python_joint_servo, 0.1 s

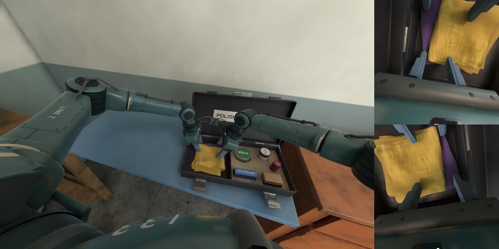R joints 81 11 -102 68 96 -59 -45, 528 24 40, 3 29 -96, 99 15 7, 68. L joints 87 34 -111 88 94 -51 -31, 517 118 40, 11 -28 -95, -99 -15 -7, 40. Torso joints 438. Base. Head 20 41. Camera 108 29 534, 71 26 -66, 35 -94 0
right.servo_j([1.414, 0.200, -1.776, 1.189, 1.668, -1.034, -0.781])
right.gripper.move(0.068)
left.servo_j([1.522, 0.600, -1.934, 1.532, 1.639, -0.886, -0.534])
left.gripper.move(0.040)
torso.move(0.438)
base.move(0.000, 0.000, 0.000)
head.move(0.352, 0.720)

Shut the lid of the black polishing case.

right.servo_j([1.449, 0.208, -1.775, 1.213, 1.688, -1.052, -0.769])
left.servo_j([1.551, 0.614, -1.922, 1.560, 1.649, -0.914, -0.522])
torso.move(0.435)
head.move(0.350, 0.720)
